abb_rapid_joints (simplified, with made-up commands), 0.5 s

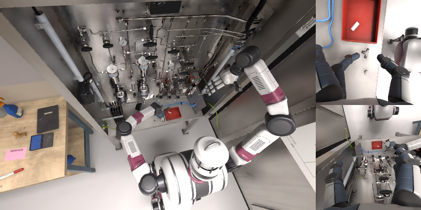R joints 170 23 40 68 -29 -111 -64, 444 -241 668, 0 0 -100, 0 100 0, 126, tips 0 -75 145, 23 74 147, 0 74 147, -23 74 147. L joints 86 20 77 81 96 54 -121, 561 -15 82, 0 -38 -93, -100 -2 1, 42, tips 0 31 145, 23 -103 129, 0 -29 147, -23 -103 129. Torso joints 211. Camera 116 261 1299, 42 -19 -89, -24 -97 9
T_ROB_R: MoveAbsJ [169.5,22.6,40.4,68.4,-29.2,-111.2,-63.6], v10, fine, tool0;
T_ROB_R: g_MoveTo 126.1;
T_ROB_R: Set_thumb [0.0,-75.3,145.1];
T_ROB_R: Set_index [23.0,73.6,146.7];
T_ROB_R: Set_middle [0.0,73.6,146.7];
T_ROB_R: Set_ring [-23.0,73.6,146.7];
T_ROB_L: MoveAbsJ [85.7,19.8,77.0,81.3,95.8,53.6,-121.1], v10, fine, tool0;
T_ROB_L: g_MoveTo 42.5;
T_ROB_L: Set_thumb [0.0,31.1,145.1];
T_ROB_L: Set_index [23.0,-102.5,129.1];
T_ROB_L: Set_middle [0.0,-29.0,146.9];
T_ROB_L: Set_ring [-23.0,-102.7,128.9];
Set_torso [211.4];

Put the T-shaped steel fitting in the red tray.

T_ROB_L: MoveAbsJ [79.6,16.3,79.8,68.3,102.7,56.9,-146.6], v150, fine, tool0;
T_ROB_L: g_MoveTo 42.4;
T_ROB_L: Set_thumb [0.0,31.3,145.0];
T_ROB_L: Set_index [23.0,-102.4,128.6];
T_ROB_L: Set_middle [0.0,-29.1,146.8];
T_ROB_L: Set_ring [-23.0,-102.2,129.5];
